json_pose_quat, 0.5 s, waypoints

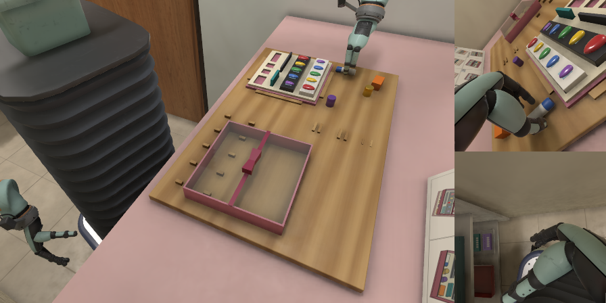R 136 -235 552, 67 57 -47, -5 -60 -80, 81, tips 13 -10 103, 18 89 104, 3 90 105. L 429 533 837, -1 0 -100, -33 94 0, 16, tips 13 -19 104, 13 -59 105, 6 -36 63. Base. Camera 661 -176 1255, -47 48 -74, 74 68 -2
{"right": {"position": [0.136, -0.235, 0.552], "rotation": [0.409, -0.838, 0.183, -0.312], "gripper": 0.081, "thumb": [0.013, -0.010, 0.103], "index": [0.018, 0.089, 0.104], "middle": [0.003, 0.090, 0.105]}, "left": {"position": [0.429, 0.533, 0.837], "rotation": [0.004, 0.168, -0.986, -0.002], "gripper": 0.016, "thumb": [0.013, -0.019, 0.104], "index": [0.013, -0.059, 0.105], "middle": [0.006, -0.036, 0.063]}, "base": [0.000, 0.000, 0.000]}

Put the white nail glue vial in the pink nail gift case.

{"right": {"rotation": [0.410, -0.838, 0.183, -0.311]}, "left": {"position": [0.429, 0.533, 0.834], "rotation": [0.004, 0.169, -0.986, -0.003]}}
